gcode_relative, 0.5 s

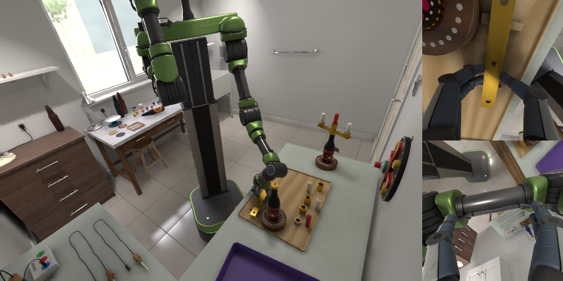R 276 -199 1548, 0 0 -100, 100 0 0, 126, tips 0 -75 146, 12 74 147, -12 74 147. L 543 145 797, 0 0 -100, -75 -66 0, 22, tips 0 19 144, 12 -19 146, -12 -20 146. Base. Camera 1209 -219 1662, -83 17 -53, 28 95 -13

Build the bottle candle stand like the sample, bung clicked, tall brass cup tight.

T1 G91 G1 X-0.4 Y0.0 Z0.1
T2 G91 G1 X-5.8 Y-14.3 Z87.1 A0.0 B-0.2 C17.8 S7.3
